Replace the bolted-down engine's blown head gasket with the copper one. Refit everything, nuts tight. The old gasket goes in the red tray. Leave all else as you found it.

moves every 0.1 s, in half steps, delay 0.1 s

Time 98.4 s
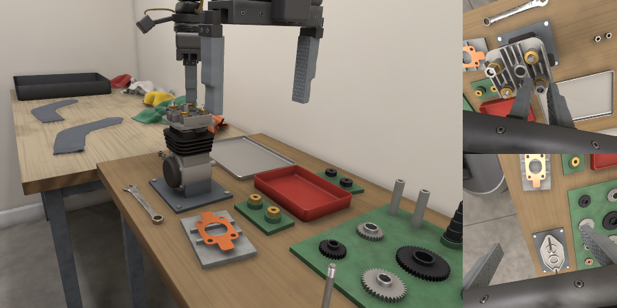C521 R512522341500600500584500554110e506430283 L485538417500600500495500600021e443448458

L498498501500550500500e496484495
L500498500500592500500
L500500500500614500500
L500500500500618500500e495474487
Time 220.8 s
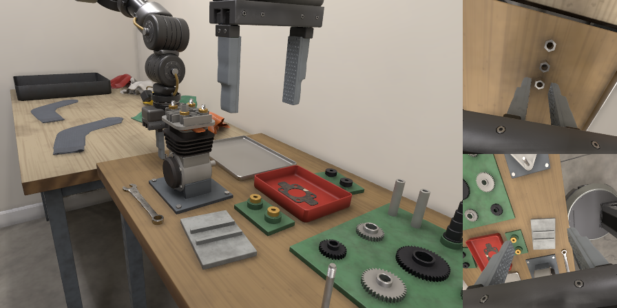C521 R512522341500600500416500446076e509436282 L466582445500600500584500554026e431480484

L499514503
hold
hold
L499500498
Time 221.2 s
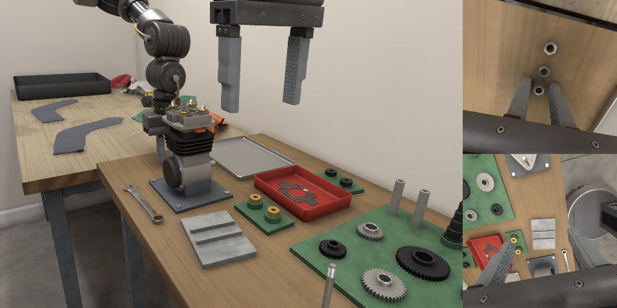C521 R512522341500600500416500446076e509436282 L466585446500600500584500554026e431483483

hold
hold
L500500500500500500474
hold
hold
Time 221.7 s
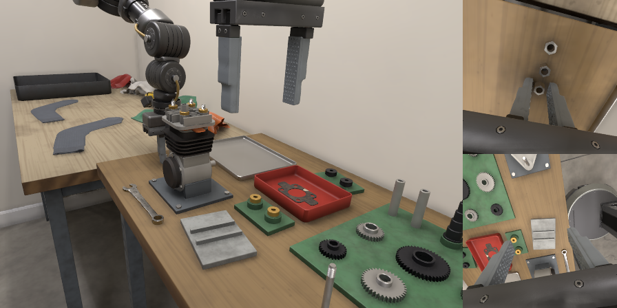C521 R512522341500600500416500446076e509436282 L466585446500600500584500554015e431483483

hold
L500486500
L500464500e501468502
L500436500
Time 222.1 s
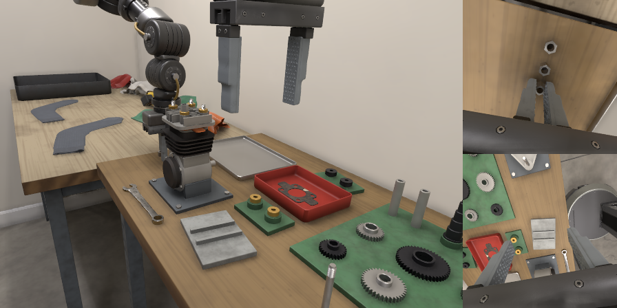C521 R512522341500600500416500446076e509436282 L466583446500600500584500554012e431483483

L500410500
L500394500
L500388500
L500386500500484500500e484414498
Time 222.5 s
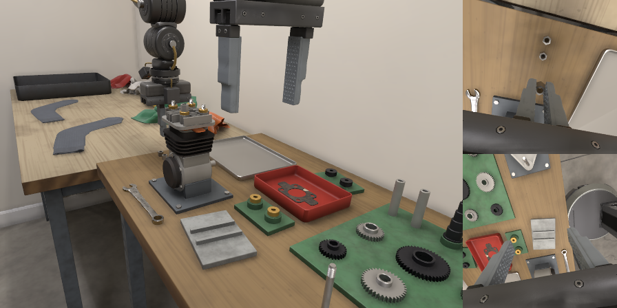C521 R512522341500600500416500446076e509436282 L466563446500600500584500554012e429470485

L500388500500458500500e481400491
L506390489500440500500e486408482
L516398471499434503500e499418466
L531418450499432503500e519430447
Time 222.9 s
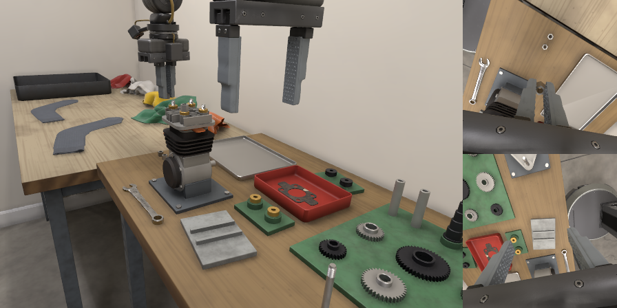C521 R512522341500600500416500446076e509436282 L467540444501600500563500578012e425450484

L548448428500430500500e542458430
L558478411500430500500
L562496404500432500500
L552512417500442500500
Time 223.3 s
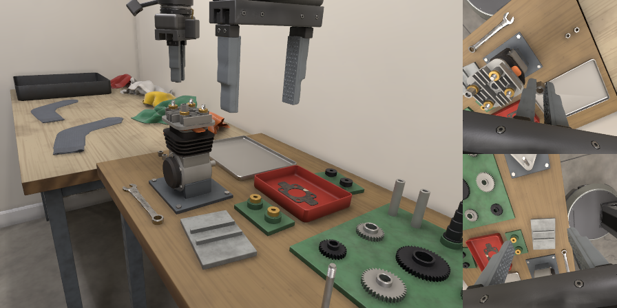C521 R512522341500600500416500446076e509436282 L477530428500600500516500599012e433441470

L536524441499458498500
L519522468499476498500
L506512489
hold
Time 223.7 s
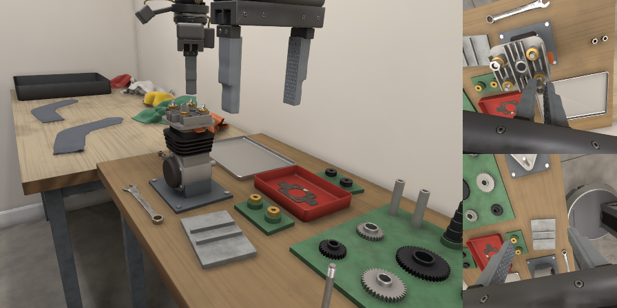C521 R513522341500600500416500446076e509436282 L484534417500600500490500599012e442446459

hold
L500500500
L500506500
L500520500
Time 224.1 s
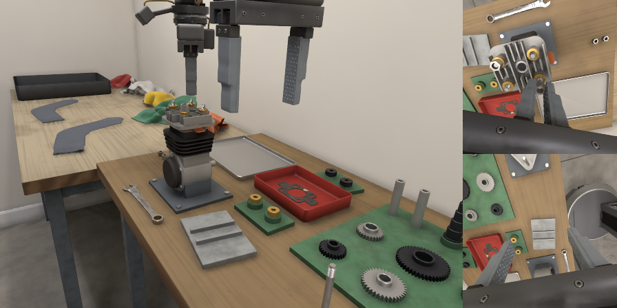C521 R512522341500600500416500446076e509436282 L484534417500600500490500599012e443447458

L498522501500526500500e503504497
L498512501500572500500e499486492
L500502500500606500500
L500502500500618500500
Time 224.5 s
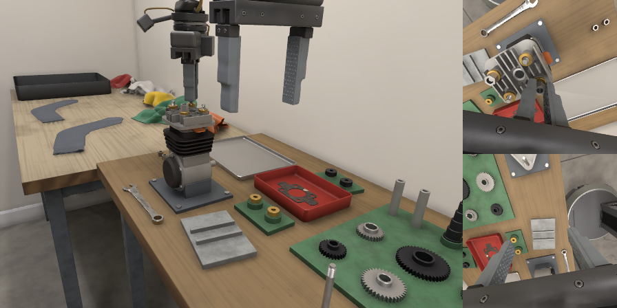C521 R512522341500600500416500446076e509436282 L484537417500600500524500597012e443447458

L500502500500618500500
L500502500500618500500e496474484
L500502500500620500500
L500502500500620500500
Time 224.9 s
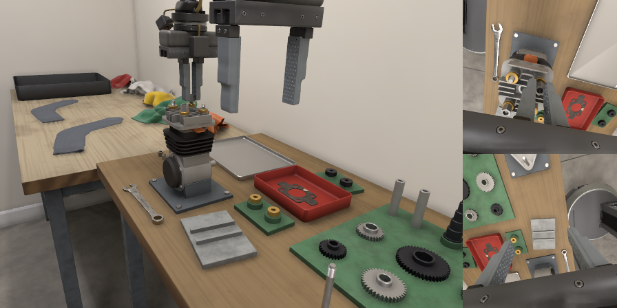C521 R512522341500600500416500446076e509436282 L484537417500600500590500544012e442442455

L500502500500618500500e497476482
L500502500500620500500
L500502500500620500500
L500502500500620500500e496476480
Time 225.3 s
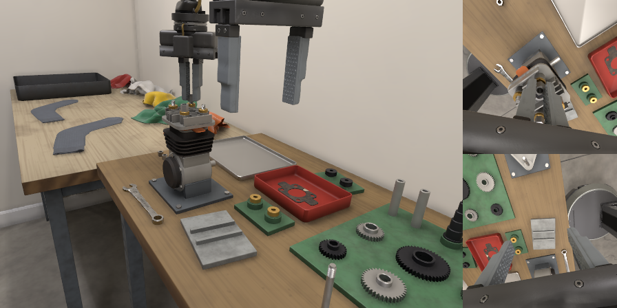C521 R512522341500600500416500446076e509436282 L484537417500600500592500460012e441437452

L500502500500620500500
L500502500500620500500
L500502500500620500500e498490490
L500502500500618500500e499498498
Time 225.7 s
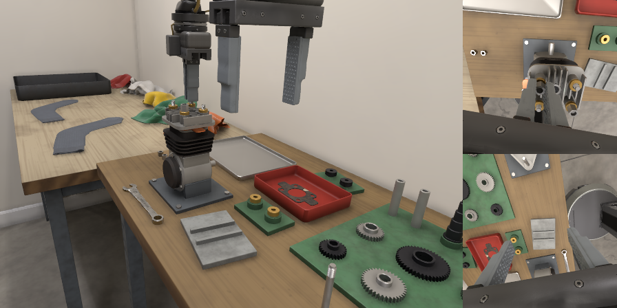C521 R512522341500600500416500446076e509436282 L484537417500600500528500404012e441432447

L500502500500620500500e500500500
L500502500500620500500
L500502500500620500500e501500497
L500502500500618500500e502508506
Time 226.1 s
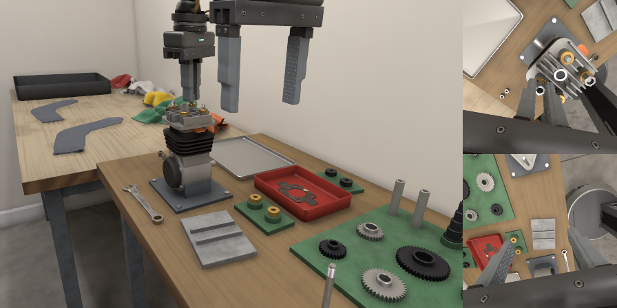C521 R512522341500600500416500446076e509436282 L484537417500600500444500417012e441431446

L500502500498618501500
L500502500500620500500e501504502
L500502500500620500500
L500502500500618500500e503504501
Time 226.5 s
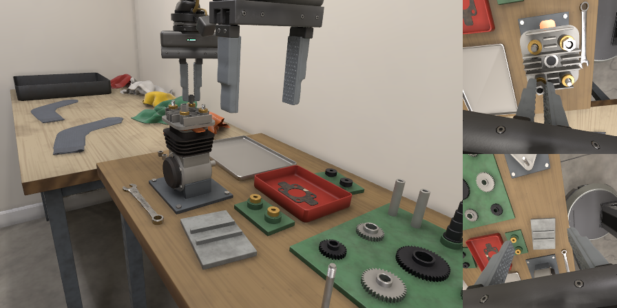C521 R512522341500600500416500446076e509436282 L484537417500600500401500490012e440432447

L500502500500620500500
L500502500500620500500
L500502500500594500500
L500502500501546502500
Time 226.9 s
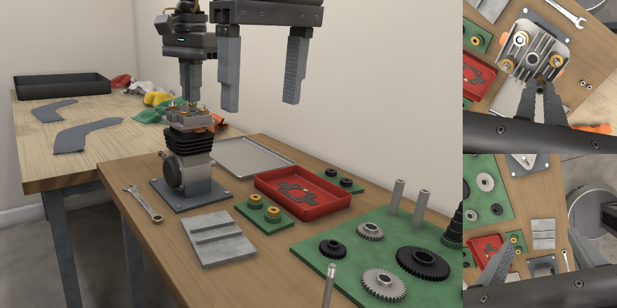C521 R512522341500600500416500446076e509436282 L484537417501600500427500568012e440430445

L500502500500512500500
hold
hold
L500502500500498500510
L500502500500498500509
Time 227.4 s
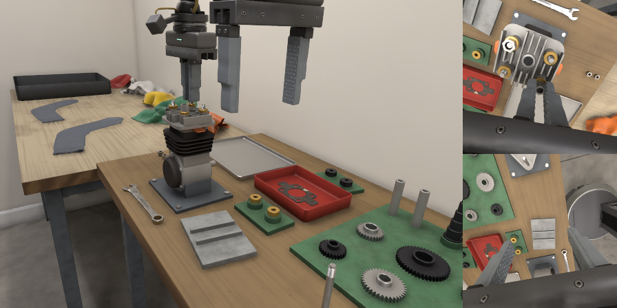C521 R512522341500600500416500446076e509436282 L484537417500600500436500576012e440429444

hold
hold
L500500500500474500500
L500498500500428500500
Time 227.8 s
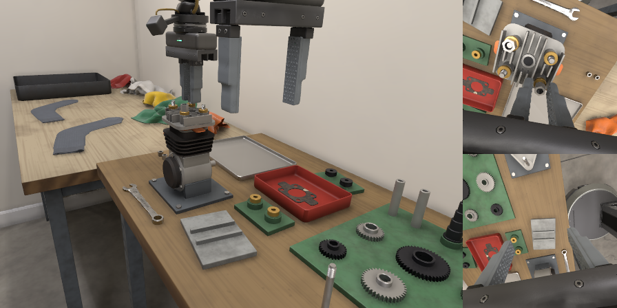C521 R512522341500600500416500446076e509436282 L484538417500600500435500576021e440429444

L500498500500394500500
L500500500500384500500
L500500500500380500500
L500500500500380500500
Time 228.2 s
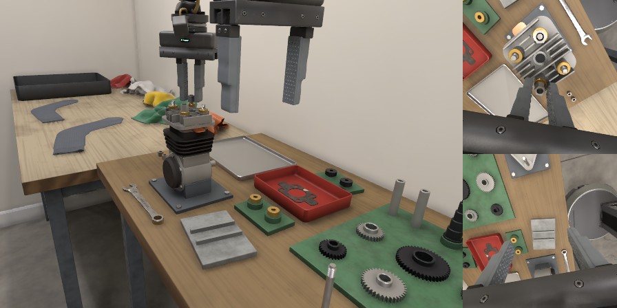C521 R512522341500600500416500446076e509436282 L484538417500600500402500520021e441433448

L500500500500380500500
L500500500500382500500
L500500500500382500500e504520514
L500498500500380500500
